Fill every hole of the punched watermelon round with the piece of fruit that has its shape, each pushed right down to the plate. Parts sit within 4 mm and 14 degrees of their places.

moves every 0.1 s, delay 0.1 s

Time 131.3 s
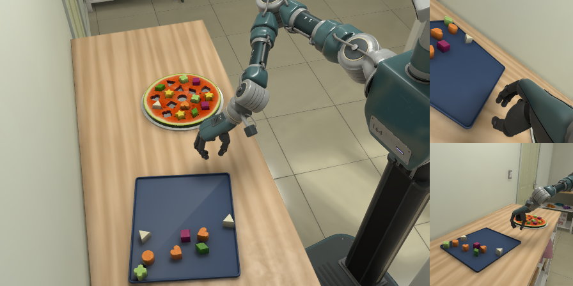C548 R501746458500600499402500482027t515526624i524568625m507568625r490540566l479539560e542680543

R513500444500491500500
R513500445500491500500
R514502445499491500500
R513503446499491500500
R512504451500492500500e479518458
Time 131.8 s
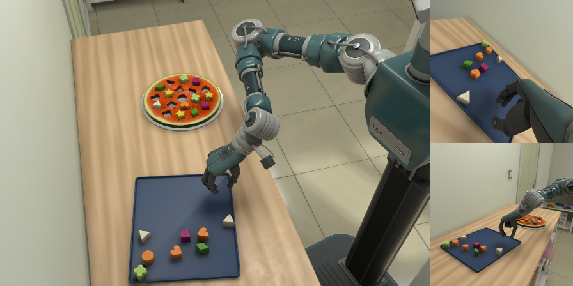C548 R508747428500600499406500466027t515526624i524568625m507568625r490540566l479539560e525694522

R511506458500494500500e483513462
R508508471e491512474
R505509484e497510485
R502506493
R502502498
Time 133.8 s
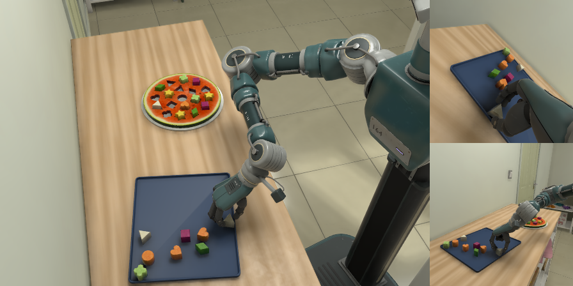C548 R511757415500600499408499460027t515526624i524568625m507568625r490540566l479539560e521702509

hold
Rt500503500i500498500m500497500
Rt500505500i500495500m500495500
Rt500505500
R501500500t500505500i500495500m500495500
Rt500504500i500495500m500495500
Rt500502499i500499499m500499499
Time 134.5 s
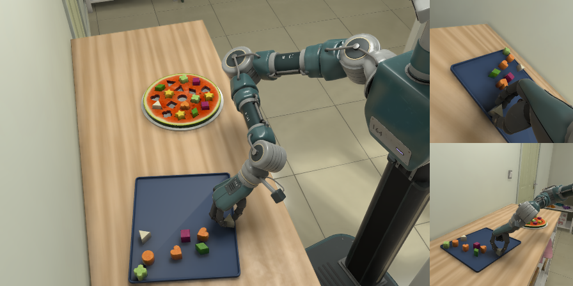C548 R511757415500600499408499460017t516531625i524563625m507563626r490540566l479539560e521702509

Rt500506498i499498499m500498498r500501498l500501498
Rt500508497i499498499m500498498r500500497l500500497
Rt500508498m499496499l501500497
Ri499496499r500500497l501500497
Rr500500497
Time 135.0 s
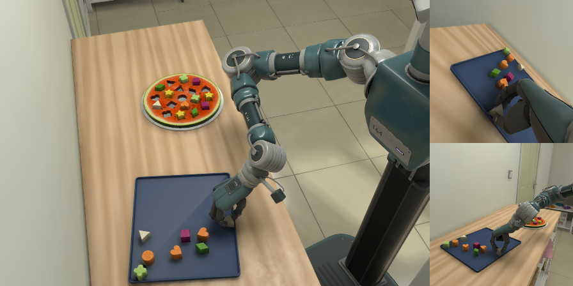C548 R511757415500600499408499460015t515533624i524562625m506562625r490540563l479539557e521702509

Rt501507498m500496498l500500498
R501498499i500495499r500500497l500500498
R501493499l500500498
R501485500t500508498m500496499r500501497l500501498
R500475505
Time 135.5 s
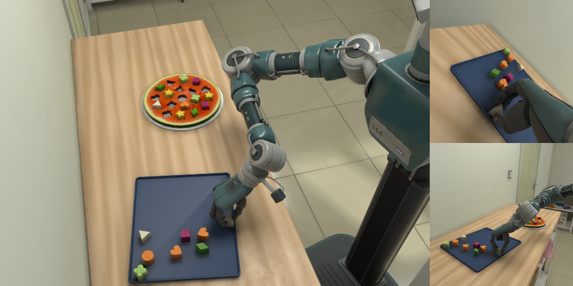C548 R511755415500600499408499460014t516533624i524561625m506561624r490540559l479539553e521701509

R498469512500501500500t500506499i499497499m500497500l500501498
R492473528500505500500m500497499r500501499l500501499e505477528
R487482543500508500500e514475540
R484490551500511500500r500501499e521476545
R484495552500512500500
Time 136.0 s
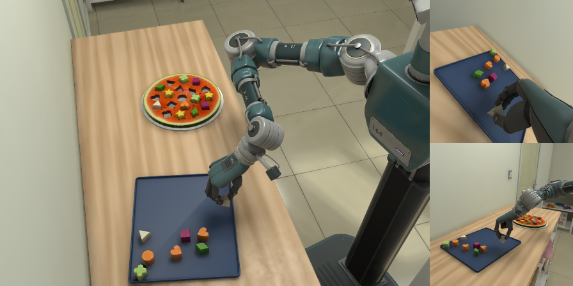C548 R506743429499600499405499468014t515532624i524561625m506561625r490541557l478541552e526690524

R484498551500512500500
R484498550500512500500r499501499l500501500
R483499551501512500500
R483499551501512500500
R483499551500512500500
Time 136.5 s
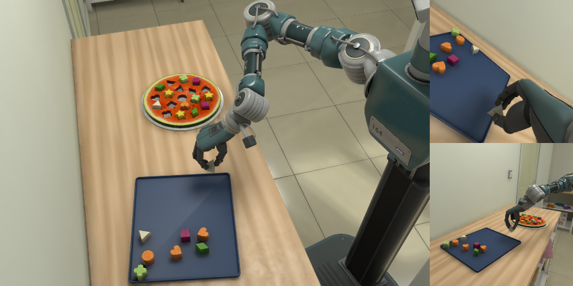C548 R496743457500600500401500490014t515532624i524561625m506561625r490542556l478542551e540679543

R484499552500512500500
R484499552501512500500
R483498551501512501500
R483499551500512501500
R484499551500512500500
